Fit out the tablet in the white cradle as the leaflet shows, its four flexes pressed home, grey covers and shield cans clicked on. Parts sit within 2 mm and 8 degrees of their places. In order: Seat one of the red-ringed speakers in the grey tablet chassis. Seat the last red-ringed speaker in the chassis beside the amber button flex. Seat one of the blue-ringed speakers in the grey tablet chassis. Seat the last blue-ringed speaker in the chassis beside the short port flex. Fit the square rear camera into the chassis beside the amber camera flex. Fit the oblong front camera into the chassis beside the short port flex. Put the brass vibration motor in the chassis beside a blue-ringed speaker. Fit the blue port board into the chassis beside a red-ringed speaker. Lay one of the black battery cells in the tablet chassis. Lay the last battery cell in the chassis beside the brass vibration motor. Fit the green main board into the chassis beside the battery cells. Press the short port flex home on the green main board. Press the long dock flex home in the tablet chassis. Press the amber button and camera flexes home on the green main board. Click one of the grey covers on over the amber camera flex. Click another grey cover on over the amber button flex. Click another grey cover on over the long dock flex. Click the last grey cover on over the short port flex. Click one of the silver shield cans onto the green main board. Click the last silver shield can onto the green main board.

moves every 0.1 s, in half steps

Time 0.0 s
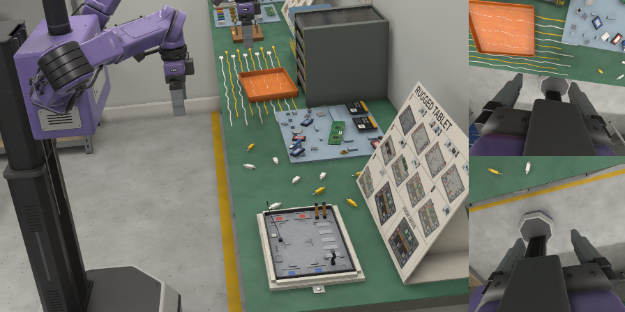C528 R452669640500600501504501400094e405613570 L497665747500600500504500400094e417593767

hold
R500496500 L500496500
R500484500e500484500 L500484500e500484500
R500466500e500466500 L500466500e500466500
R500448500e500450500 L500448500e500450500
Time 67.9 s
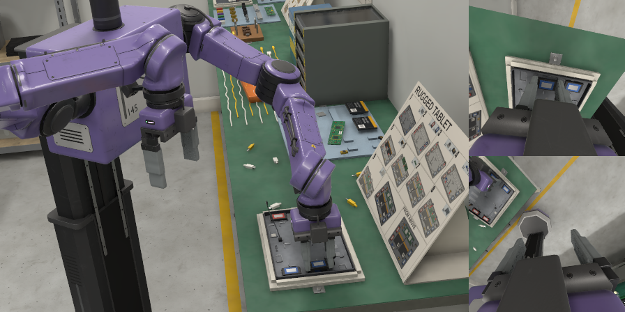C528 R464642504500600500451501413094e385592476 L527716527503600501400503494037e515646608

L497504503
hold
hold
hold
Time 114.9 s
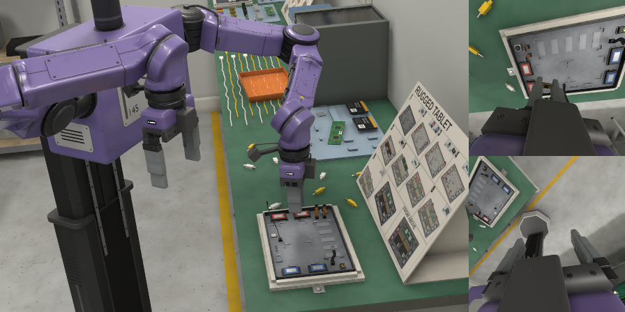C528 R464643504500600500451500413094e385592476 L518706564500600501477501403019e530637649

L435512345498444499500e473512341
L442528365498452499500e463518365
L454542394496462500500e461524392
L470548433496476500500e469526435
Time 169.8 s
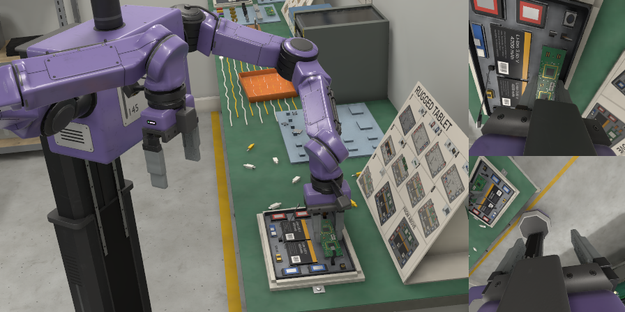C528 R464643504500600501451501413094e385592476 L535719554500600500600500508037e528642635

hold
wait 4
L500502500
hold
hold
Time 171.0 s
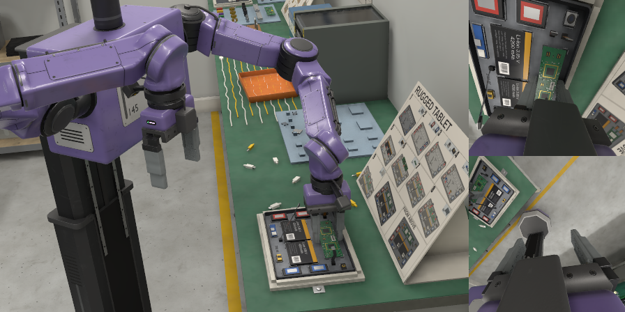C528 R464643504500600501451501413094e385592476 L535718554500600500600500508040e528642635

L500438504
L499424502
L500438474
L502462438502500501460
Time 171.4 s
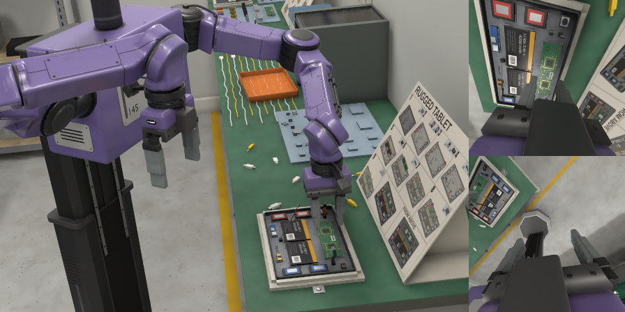C528 R464642504500600500451500413094e385592476 L535708554500600499600500508040e529637636

L502486403
L501496385
L502502377
L500506381
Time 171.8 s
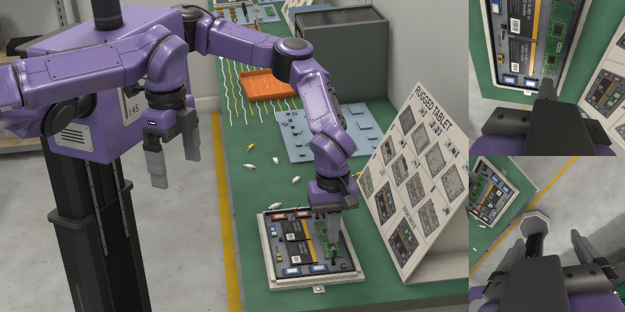C528 R464643504500600500451500413094e385592476 L536707534499600501600501508000e524636618

L500522413
L498538454
L502542505
L506538544
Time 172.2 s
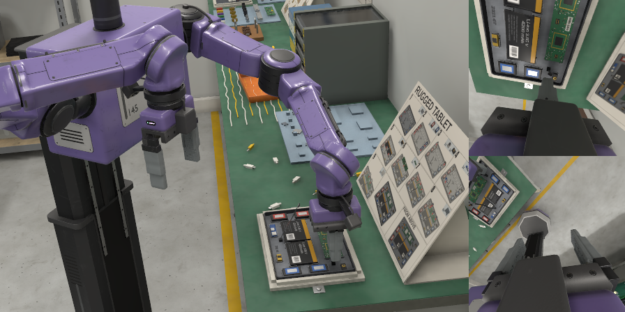C528 R464643504500600501451501413094e385592476 L536712527500600501600500508000e516638606

L508528564
L504524567498502499500
L504518554
L503516540e519512543
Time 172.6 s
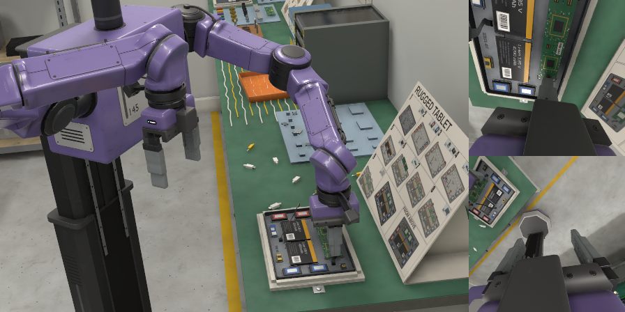C528 R464642504500600501451501413094e385592476 L537716537500600500600500507000e522640617

L503514523e508514523
L502514512
L500512504
L501510503
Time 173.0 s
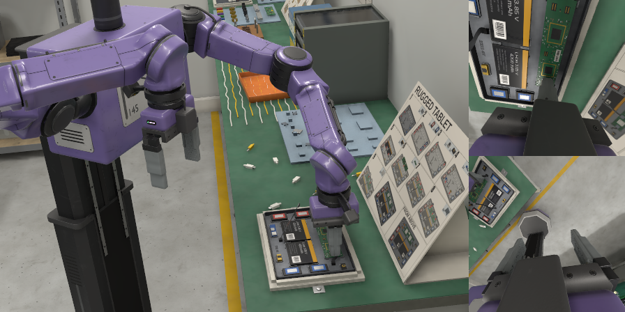C528 R464642504500600501451501413094e385592476 L537718539500600500600500507000e523642620

hold
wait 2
L500502500
L502496501
L504480502
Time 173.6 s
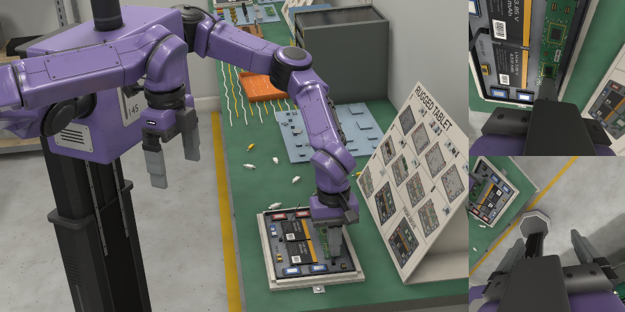C528 R464643504500600501451501413094e385592476 L537717539500600500600500507000e523642620

L502460501
L484428491
L458406482
L418408474
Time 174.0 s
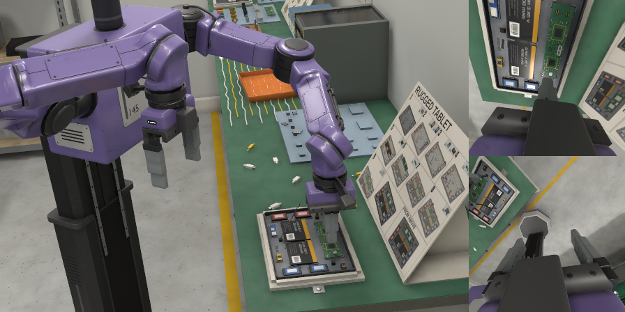C528 R464642504500600501451500413094e385592476 L535708538500600500600500507000e524637620

L382430481
L372462520
L385486567
L419498600e528510583
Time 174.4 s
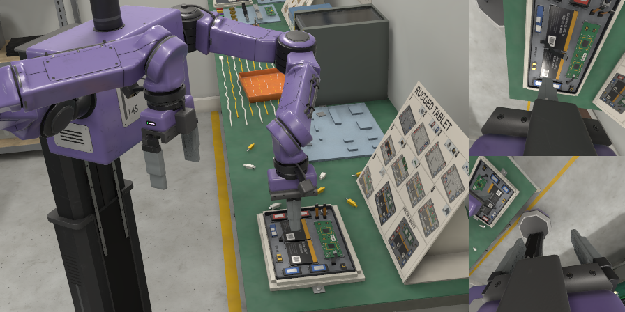C528 R464643504500600501451501413094e385592476 L515699541501600500600499507000e526633622

L452504608
L482512584
L502520553
L531530524
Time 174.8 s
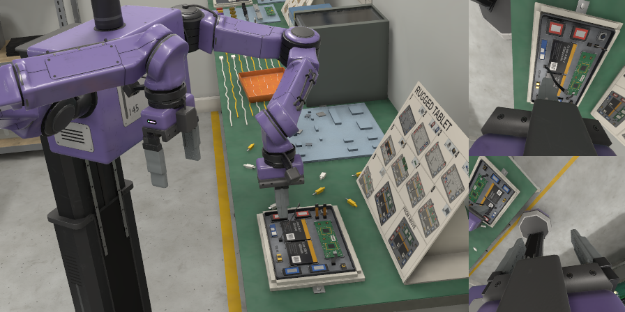C528 R464642504500600501451501413094e385592476 L511701554500600499600500507000e529635635

L560536506
L590546499
L604556496
L593558496
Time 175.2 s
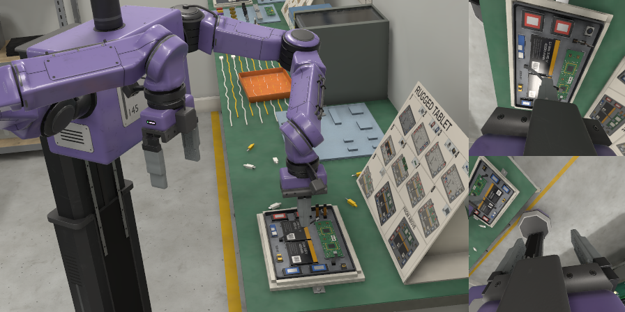C528 R464642504500600500451501413094e385592476 L525709554500600500600500507000e529637636

L569554496
L543542496
L528532496
L516524498
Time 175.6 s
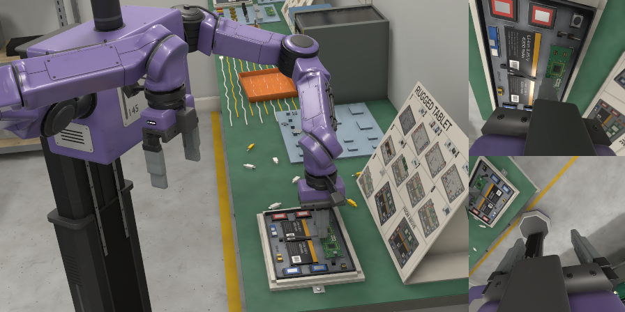C528 R464643504500600501451501413094e385592476 L532715554500600500600500507000e528640635

L509520499
L502516501
L500512500
L500508500
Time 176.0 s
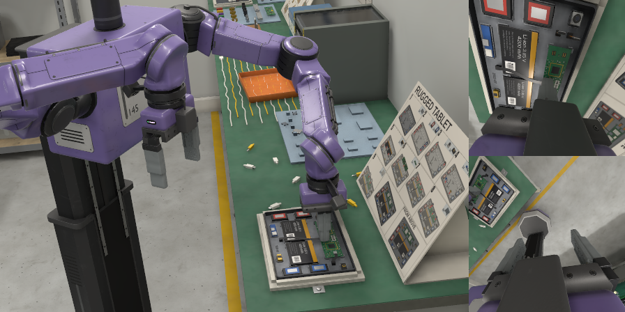C528 R464642504500600500451500413094e385592476 L533718553500600500600500507000e528641634

hold
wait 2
L500502500
L500496500
L501480498
